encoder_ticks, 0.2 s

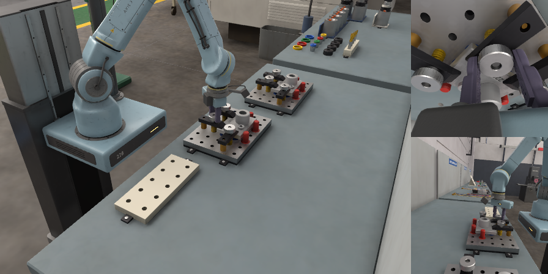R joints -61 34 -41 127 33 38 104, 407 190 87, 0 0 -100, -81 59 0, 35. Torso joints 504. Base. Camera 872 -672 667, -42 72 -56, 86 51 0
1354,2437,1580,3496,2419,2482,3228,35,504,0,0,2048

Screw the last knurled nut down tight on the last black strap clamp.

1286,2468,1490,3514,2500,2524,3452,0,504,0,0,2048
